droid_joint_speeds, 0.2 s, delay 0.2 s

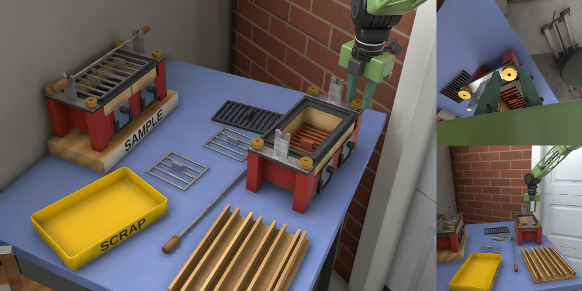R joints 17 44 85 0 51 -127, 922 -263 131, 0 0 -100, -94 -34 0, 34. Torso joints 560. Base. Camera 65 416 797, 74 -29 -60, -35 -94 1

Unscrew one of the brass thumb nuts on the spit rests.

[0.00, 0.00, 0.00, 0.00, 0.00, 1.54, 0.68, 0.000, 0.000, 0.000, 0.00]
